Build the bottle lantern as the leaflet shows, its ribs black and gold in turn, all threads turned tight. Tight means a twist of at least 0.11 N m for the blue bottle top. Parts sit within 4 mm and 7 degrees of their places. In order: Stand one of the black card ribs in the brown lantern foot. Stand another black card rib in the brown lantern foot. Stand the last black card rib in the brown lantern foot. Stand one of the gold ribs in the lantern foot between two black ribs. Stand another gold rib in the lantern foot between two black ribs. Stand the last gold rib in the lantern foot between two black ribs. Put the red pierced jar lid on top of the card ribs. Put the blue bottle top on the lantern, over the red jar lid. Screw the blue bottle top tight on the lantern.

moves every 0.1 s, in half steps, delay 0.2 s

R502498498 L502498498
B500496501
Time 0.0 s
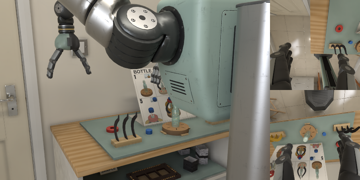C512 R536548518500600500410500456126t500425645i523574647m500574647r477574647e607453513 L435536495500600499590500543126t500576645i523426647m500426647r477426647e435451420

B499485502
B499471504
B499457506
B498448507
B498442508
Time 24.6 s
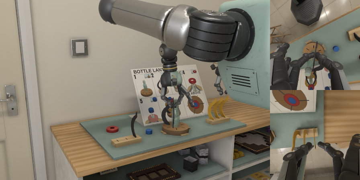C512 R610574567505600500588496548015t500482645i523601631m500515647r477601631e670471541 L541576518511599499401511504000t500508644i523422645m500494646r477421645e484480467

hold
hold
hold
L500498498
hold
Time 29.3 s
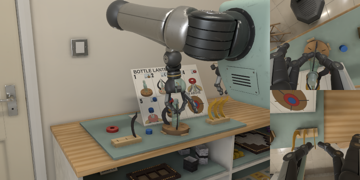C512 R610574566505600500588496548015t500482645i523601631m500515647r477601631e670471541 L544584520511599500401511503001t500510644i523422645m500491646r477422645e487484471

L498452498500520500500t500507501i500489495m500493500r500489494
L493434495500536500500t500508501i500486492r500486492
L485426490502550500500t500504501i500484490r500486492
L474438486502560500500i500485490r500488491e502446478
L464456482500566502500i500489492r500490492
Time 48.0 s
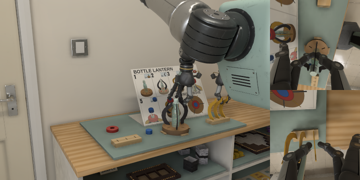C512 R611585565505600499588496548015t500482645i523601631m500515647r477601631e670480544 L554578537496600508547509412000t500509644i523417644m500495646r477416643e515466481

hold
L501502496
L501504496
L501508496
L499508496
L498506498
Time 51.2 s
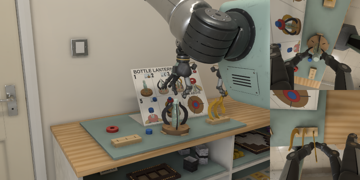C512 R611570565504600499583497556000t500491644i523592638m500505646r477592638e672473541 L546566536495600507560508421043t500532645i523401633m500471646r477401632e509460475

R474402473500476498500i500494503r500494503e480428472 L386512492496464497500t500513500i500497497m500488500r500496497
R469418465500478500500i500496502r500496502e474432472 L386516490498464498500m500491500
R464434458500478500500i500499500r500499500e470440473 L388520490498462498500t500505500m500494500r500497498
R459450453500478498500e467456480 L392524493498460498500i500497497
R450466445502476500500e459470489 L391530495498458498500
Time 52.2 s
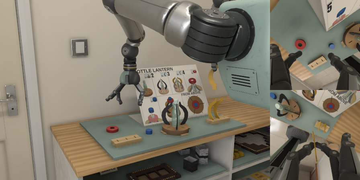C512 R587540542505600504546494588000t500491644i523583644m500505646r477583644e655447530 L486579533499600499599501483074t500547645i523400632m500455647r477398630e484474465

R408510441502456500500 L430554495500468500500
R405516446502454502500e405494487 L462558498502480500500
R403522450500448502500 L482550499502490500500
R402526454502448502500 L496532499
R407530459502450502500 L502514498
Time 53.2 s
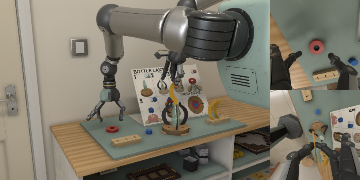C512 R538555519499600508463492593000t500491644i523583644m500505646r477583644e608451522 L469596533500600500600500509074t500547645i523400632m500455647r477398630e481488466

R490576515502488502500
R499576518500492502500
R506560515
R508536511
R505514505
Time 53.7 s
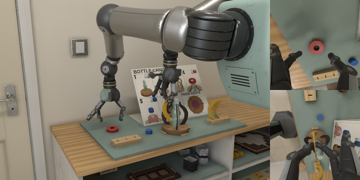C512 R534575522497600507452492588000t500491644i523583644m500505646r477583644e601462525 L469596533500600500600500509074t500547645i523400632m500455647r477398630e481488466

hold
hold
hold
R504498499
hold
hold
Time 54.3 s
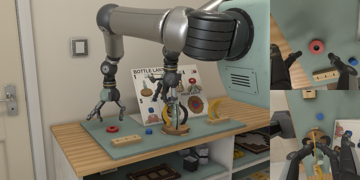C512 R535577523497600508453492588000t500491644i523583644m500505646r477583644e601463526 L469596533500600500600500509074t500547645i523400632m500455647r477398630e481488466

hold
hold
hold
R504498501 L506498499
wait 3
R507510509502500502500
R509518518504498503500
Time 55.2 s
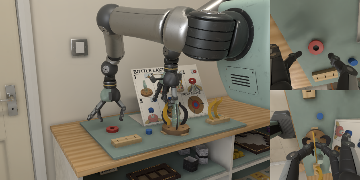C512 R535577523497600508453492588000t500491644i523583644m500505646r477583644e601463526 L470596533500600500600500509074t500547645i523400632m500455647r477398630e481488466

R507516517
R506510511
hold
hold
L502496498
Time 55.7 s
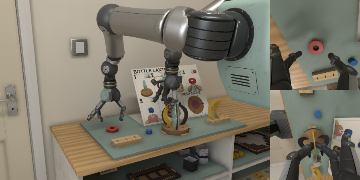C512 R536580527496600509452490587000t500491644i523583644m500505646r477583644e602465528 L470596533500600500600500509074t500547645i523400632m500455647r477398630e481488466

hold
hold
hold
R500500498
R500502498
R500506498
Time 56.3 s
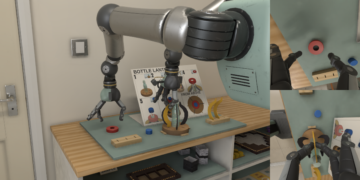C512 R536580526495599509452490587000t500491644i523583644m500505646r477583644e601465527 L470596533500600500600500509074t500547645i523400632m500455647r477398630e481488466

R502508498
R504506499
hold
hold
R502498498
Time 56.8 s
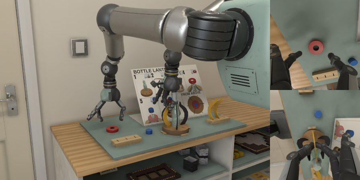C512 R536582526495599509452490587000t500491644i523583644m500505646r477583644e601466528 L470596533500600500600500509074t500547645i523400632m500455647r477398630e481488466

R502500498
R502508498
R502516498
R502516500
R504512501
R504508501
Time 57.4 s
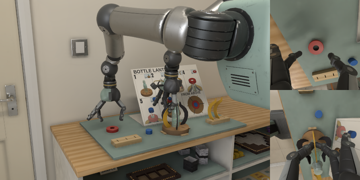C512 R535585526496600509452490587000t500491644i523583644m500505646r477583644e600468528 L470596533500600500600500509074t500547645i523400632m500455647r477398630e481488466

hold
hold
hold
R502500498t500516492i500505497m500475486r500505497
R502498498t500505498i500502499m500491496r500502499
Rt500499500i500499500m500500501r500499500
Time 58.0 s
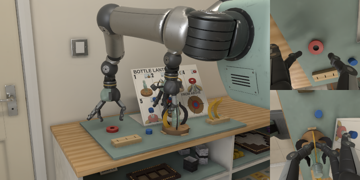C512 R535585526495599509452490587000t500491644i523584643m500505646r477584643e600469528 L470596533500600500600500509074t500547645i523400632m500455647r477398630e481488466

R504498499i500499501m500500499r500499501
Rt500499500m500500499
R502494498i500498502m500500499r500498502
R502476498500504500500t500497500i500503498m500503500r500503498
R506454501500510500500t500493500i500509494m500508500r500509494
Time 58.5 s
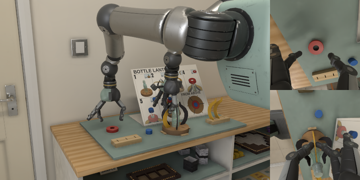C512 R535585526495599509452490587001t500489644i523583643m500508646r477583643e600468528 L470596533500600500600500509074t500547645i523400632m500455647r477398630e481488466

R515432505500518500500t500492500i500514490m500508500r500514490
R529420509500524500500t500495500i500512492m500505500r500512492
R553434523500530500500t500498501i500514489r500514489
R575456534498538500500t500500501
R594472546496546499500i500507494r500507494e577482525
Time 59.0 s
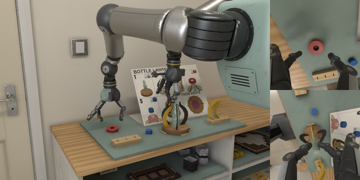C512 R541569529497599510469490595015t500482644i523594636m500515646r477594636e609459528 L470596533500600500600500509074t500547645i523400632m500455647r477398630e481488466

R605478551496552499500i500507494r500506494e585488526
R609480552496558497500i500504496r500504496
R609482550496562497500i500504496
R607486552498566500500r500504496
R605490551498570500500r500506494
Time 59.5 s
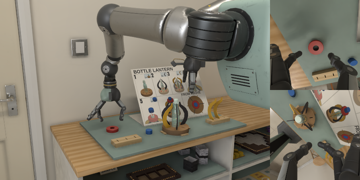C512 R569563543502600507519493598015t500482645i523601630m500515646r477598633e634456535 L470596533500600500600500509074t500547645i523400632m500455647r477398630e481488466

R601494551496570499500
R596498548496570499500
R581504539498562500500r500504496e561514502
R570514534498554500500
R549536522500540500500
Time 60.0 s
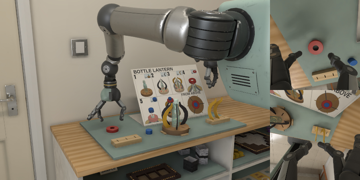C512 R595562556505600501575496566015t500482645i523603629m500515646r477599632e658460538 L470596533500600500600500509074t500547645i523400632m500455647r477398630e481488466

R530556513500526500500e515548521
R513554506500512500500e504552523
R504536503r500504496e495536515
R500516498502500500500
R499502496 L501498496
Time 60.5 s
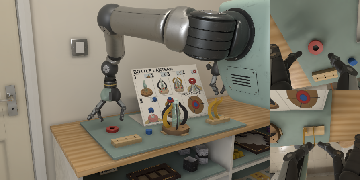C512 R603574561505600499588496548015t500482645i523603629m500515646r477598633e664470542 L470596533500600500600500509074t500547645i523400632m500455647r477398630e481488466

hold
Rr500504496
hold
hold
hold
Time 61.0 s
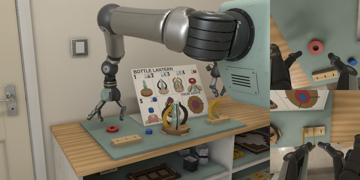C512 R602574560504600500588496548015t500482645i523603629m500515646r477598633e664470542 L470596533500600500600500509074t500547645i523400632m500455647r477398630e481488466

R499498496r500506494
hold
Rr500504496
Rr500504496
hold
R500508500r500504496
R500526500498500498500
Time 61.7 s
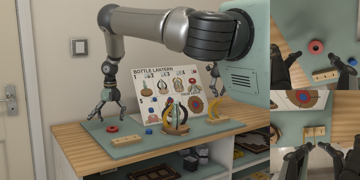C512 R602574560504600500588496548015t500482645i523603629m500515646r477598633e664470542 L470596533500600500600500509074t500547645i523400632m500455647r477398630e481488466

R500538500
R500544500e489542516
R502538498r500504496e498542514
R503524496
R500508498
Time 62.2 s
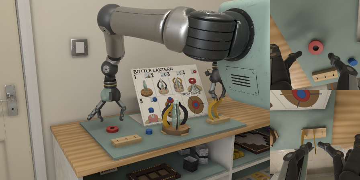C512 R602583561506600499587496548015t500482645i523603629m500515646r477598633e662478545 L470596533500600500600500509074t500547645i523400632m500455647r477398630e481488466

R501502496
Rr500504496
R500498498
hold
Rt500504500m500497500r500505496
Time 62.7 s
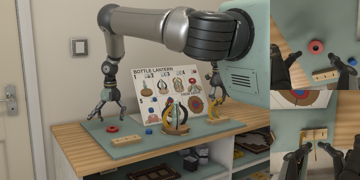C512 R602586561505600499588496548015t500482645i523603629m500515646r477598633e662479545 L470596533500600500600500509074t500547645i523400632m500455647r477398630e481488466

R500500498t500505500m500496500
Rt500505500
Rt500505500m500496500
Rt500505500m500496500
Rt500505500m500496500
Rt500505500m500496500
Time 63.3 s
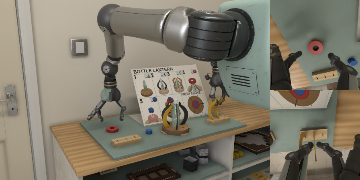C512 R602586561505600499588496548005t500488645i523603629m500511646r477601630e662479545 L470596533500600500600500509074t500547645i523400632m500455647r477398630e481488466

Rt500501500m500499500
R501486496t500508496i500497502m500487494r500499500
R501466496500502500500t500516491i500495504m500474485r500497503
R496448501500504500500t500522486i500494505m500467478r500494505
R489434508500506500500i500494505r500493505
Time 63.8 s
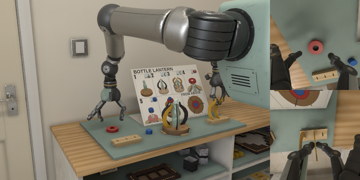C512 R602584561505600499588496548000t500492645i523601630m500508646r477600632e663477545 L470596533500600500600500509074t500547645i523400632m500455647r477398630e481488466

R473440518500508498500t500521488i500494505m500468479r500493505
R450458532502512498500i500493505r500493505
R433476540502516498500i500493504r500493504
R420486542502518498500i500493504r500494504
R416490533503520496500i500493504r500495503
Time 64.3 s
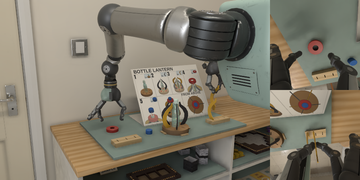C512 R594571567506600500591495540000t500493644i523592637m500507646r477590639e653472544 L470596533500600500600500509074t500547645i523400632m500455647r477398630e481488466

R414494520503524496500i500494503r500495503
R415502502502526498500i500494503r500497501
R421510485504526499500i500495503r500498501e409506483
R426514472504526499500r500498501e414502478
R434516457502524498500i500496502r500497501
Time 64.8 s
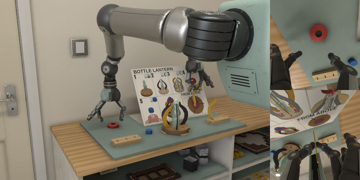C512 R571570573509600499598492519000t500493644i523582642m500507646r477583643e626474542 L470596533500600500600500509074t500547645i523400632m500455647r477398630e481488466

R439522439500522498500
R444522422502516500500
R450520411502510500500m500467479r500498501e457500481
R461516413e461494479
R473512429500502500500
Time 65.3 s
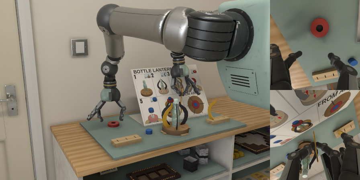C512 R552576557510599499599490500000t500493644i523578645m500507646r477579644e611476538 L470596533500600500600500509074t500547645i523400632m500455647r477398630e481488466

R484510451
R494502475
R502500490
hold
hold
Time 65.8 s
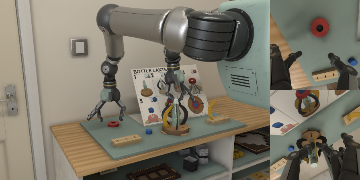C512 R546578543511599499599489498000t500493644i523578645m500507646r477578645e607477536 L470596533500600500600500509074t500547645i523400632m500455647r477398630e481488466

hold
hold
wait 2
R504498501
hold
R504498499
